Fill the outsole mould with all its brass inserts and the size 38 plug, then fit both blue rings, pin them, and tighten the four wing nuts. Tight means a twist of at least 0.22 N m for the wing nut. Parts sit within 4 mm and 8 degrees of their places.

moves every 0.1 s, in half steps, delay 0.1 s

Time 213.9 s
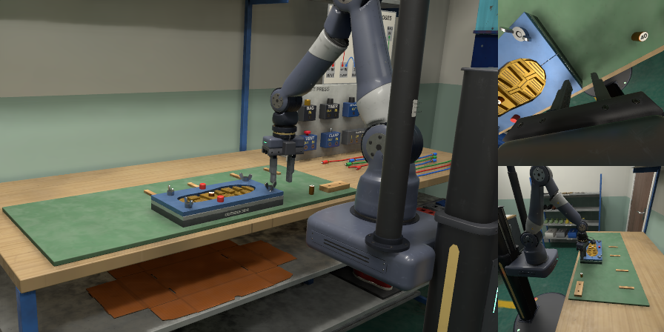C513 R527593593499600501591501541040e563466557

R478500451498478499500
R449500482498478499500
R440500517498478499500
R450500548499478502500
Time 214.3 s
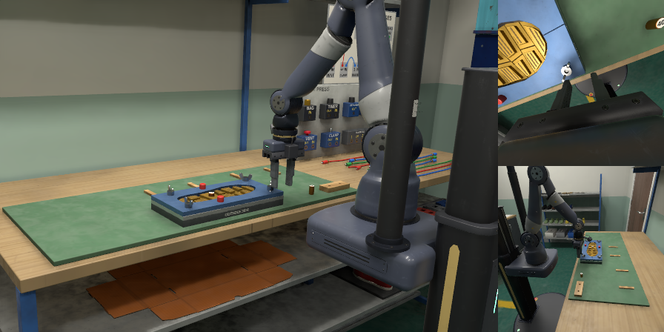C513 R523593584500600501583500555039e561466554

R476500564501478503500
R513500560500478500500
R540498534500478500500
R557498502500478500500
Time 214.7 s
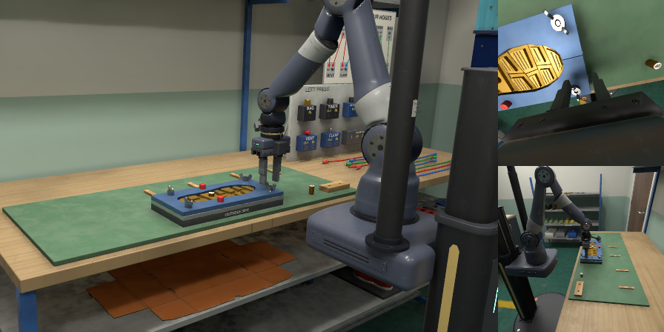C513 R518593595500600500573500569041e557468560

R555500470500478500500
R534500446500478500500
R498500446500478500500
R461500461500478500500
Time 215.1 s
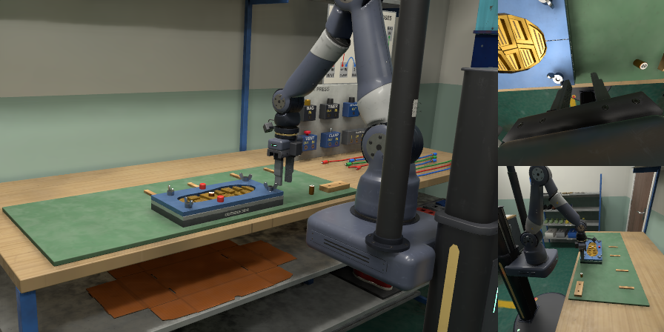C513 R527593591499600500561500580039e563466557

R441500491500478500500
R435500524500478500500
R453500548500478500500
R484500559500478500500
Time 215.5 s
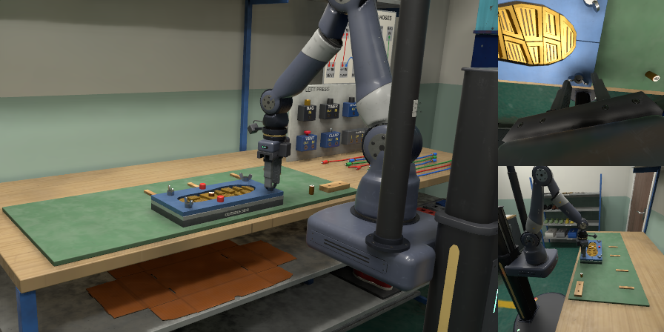C513 R517593588500600501547499588040e557468557

R522498549499478502500
R551498525499478502500
R559500495502478501500
R551500465501478498500
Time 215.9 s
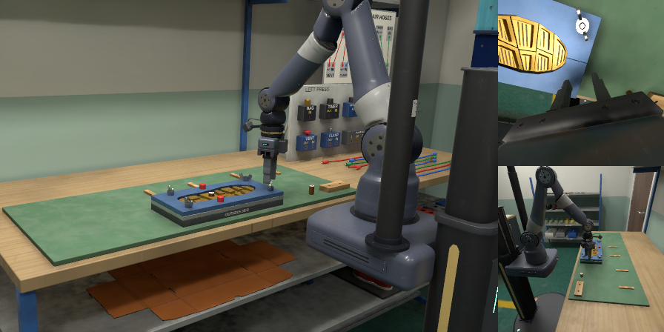C513 R519593597499600500531500595040e557469561

R522500450501478498500
R483498447500478500500
R457500463498482499500
R450500495
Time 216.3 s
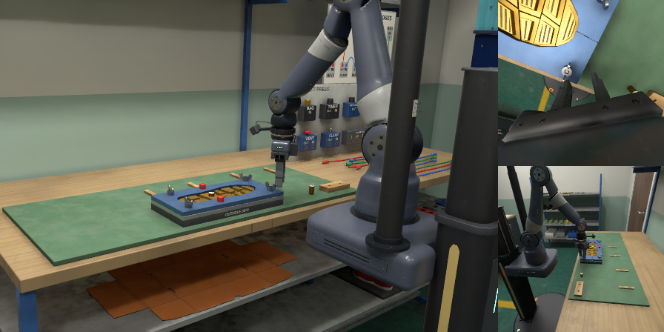C513 R523593589499600501515499599039e560466556

R464502507
R495504494
R513504485
R511502491
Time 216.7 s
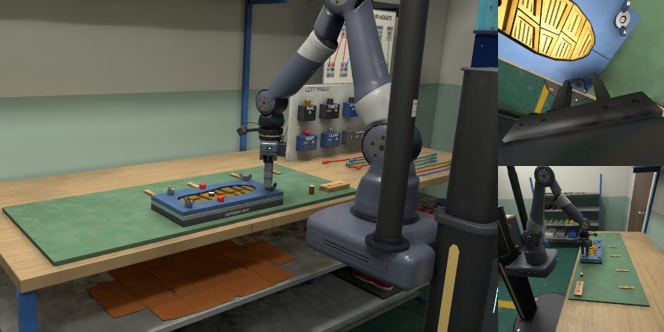C513 R516594587500600500511500599040e556468557

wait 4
R502500501
hold
hold
R503508499500504500486
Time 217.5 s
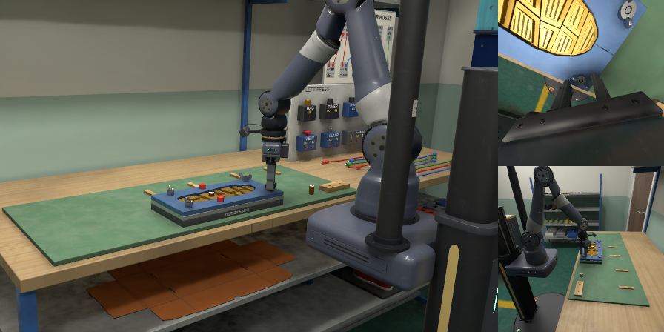C513 R518595586500600500511500599040e557468556

R503514499500506500469
R502510501
hold
hold
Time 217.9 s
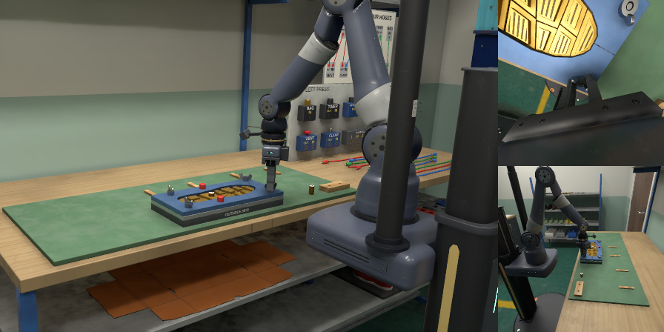C513 R518597586500600500514500599019e555468558

R503500499502506501500
R502500501502536501500
R502500501500566500500
R502500501500580500500
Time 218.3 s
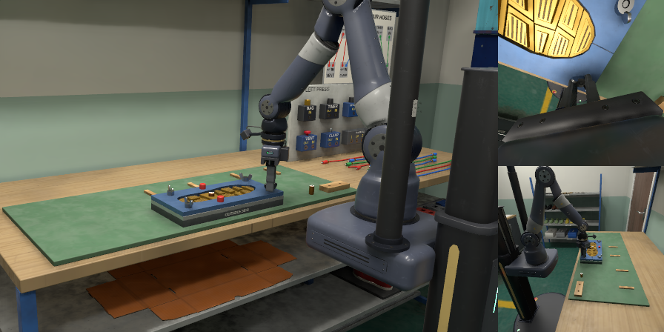C513 R518597586499600501525499597018e556468557

R503500499500582500500
R503500499500584500500
R503500499500580500500
R502500501500564500500
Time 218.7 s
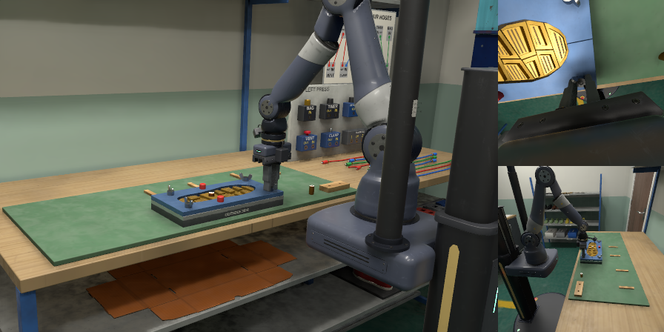C513 R518597586500600501576500565018e555468557

R502500501500548500500
R502500501500540500500
R502500501500540500500
R502500501500540500500
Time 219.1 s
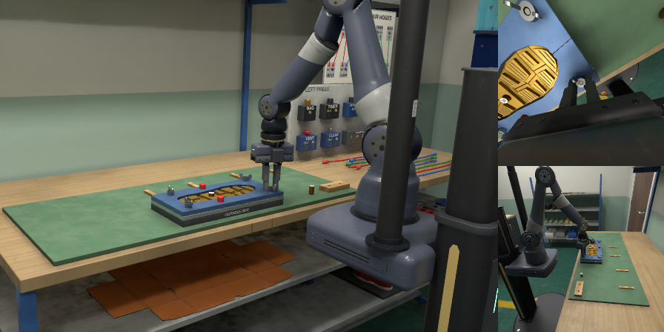C513 R518597586500600500595500531018e555468557

R503500499500538500500
R503500499500530500500
R502500501500496500500
hold
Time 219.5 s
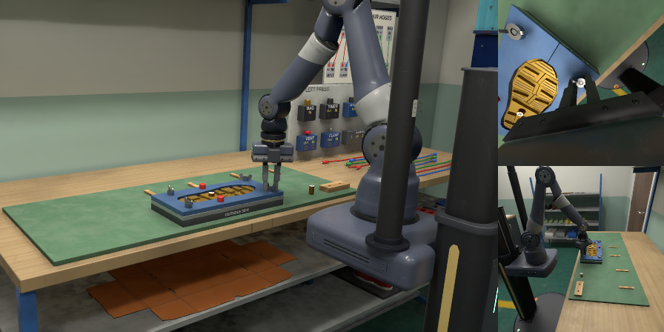C513 R518597586500600500600500506018e555468558

hold
hold
hold
R503500499500498500510
hold
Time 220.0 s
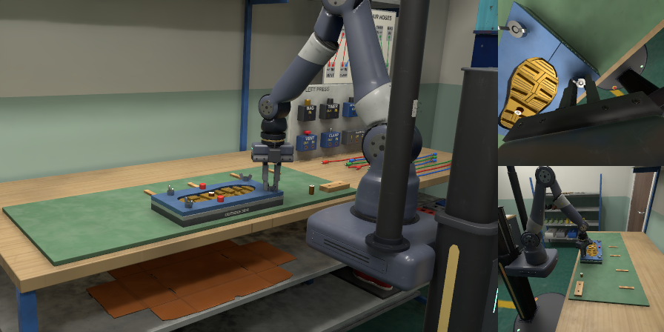C513 R518597586500600500599500511018e555468558

hold
R500498500
R500496500
R500482500
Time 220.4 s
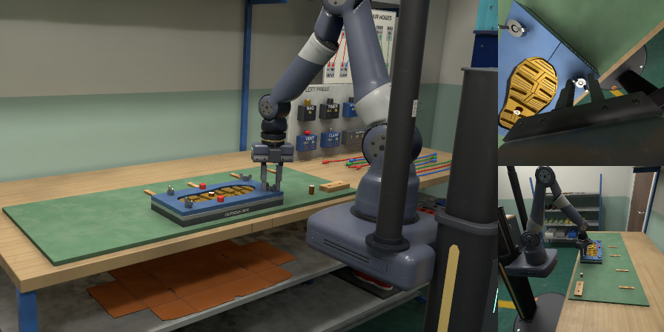C513 R518597586500600500599500512028e555468558

R502464501
R509438501
R522418503500500500532
R554406506
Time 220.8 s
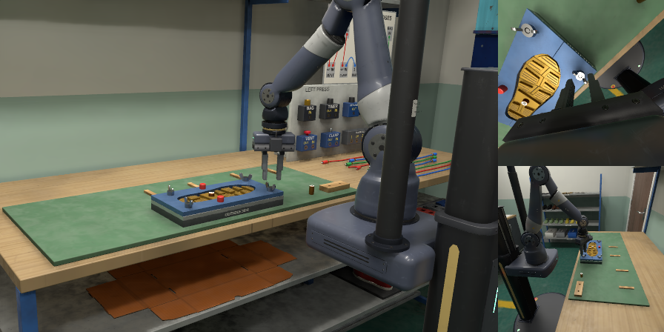C513 R519587586500600500599500512028e561466553

R587408511
R605430513
R609452514
R584476512
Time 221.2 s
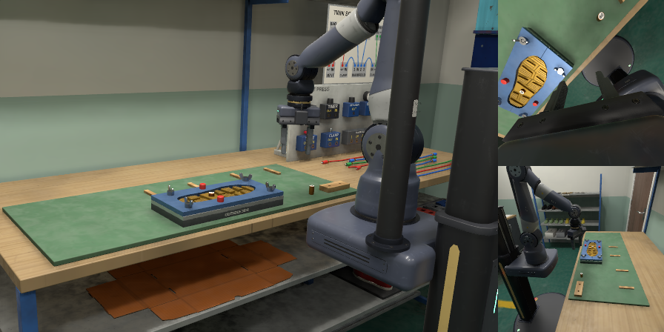C513 R537569589499600501599501512060e581461540

R552494506
R524502504
hold
R502500501
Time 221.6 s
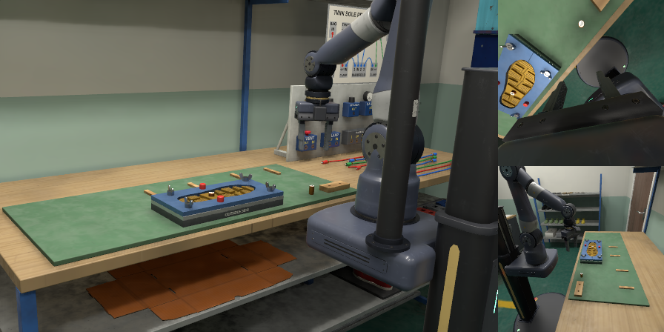C513 R547568590499600500599501512060e586461533

hold
hold
hold
hold
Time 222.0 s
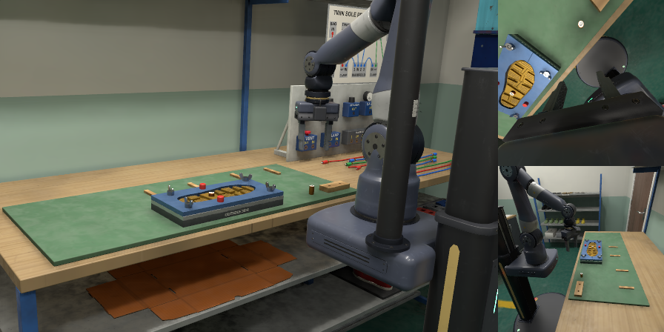C513 R547568590500600501599500512060e586461533

hold
hold
hold
hold
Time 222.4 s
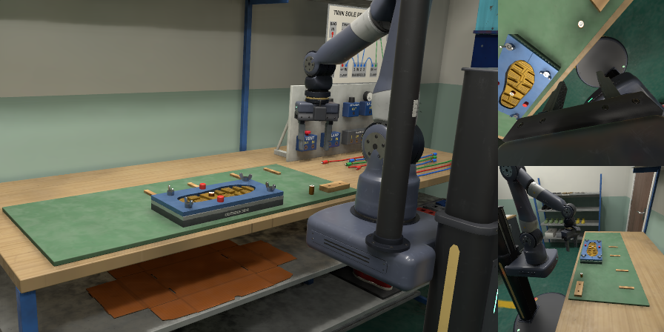C513 R547568590500600501599500512060e586461533

done
